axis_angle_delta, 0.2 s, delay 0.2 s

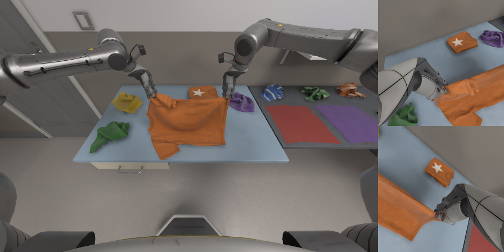R 634 -179 990, -32 -1 -95, 95 0 -32, 0, tips 18 47 134, 26 56 136, 5 54 135, -11 51 131. L 640 165 996, -32 -34 -88, -94 0 34, 0, tips 17 -43 135, 27 -55 136, 4 -53 135, -11 -51 132. Base. Head 0 48. Camera 135 0 1340, 67 0 -75, 0 -100 0

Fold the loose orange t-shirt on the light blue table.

right position: 3.8 0.0 -3.5; rotation: 0.09 -1.00 -0.02 2.2; thumb: 0.6 3.9 -2.2; index: -0.8 -2.6 -1.4; middle: 0.0 -1.2 -0.7; ring: 0.0 0.0 0.0
left position: 3.8 0.0 -3.4; rotation: 0.58 -0.80 -0.17 3.7; thumb: 0.6 -4.2 -2.4; index: -0.9 2.6 -1.3; middle: 0.1 1.1 -0.6; ring: 0.0 -0.1 0.0
base: 0.0 0.0 0.0
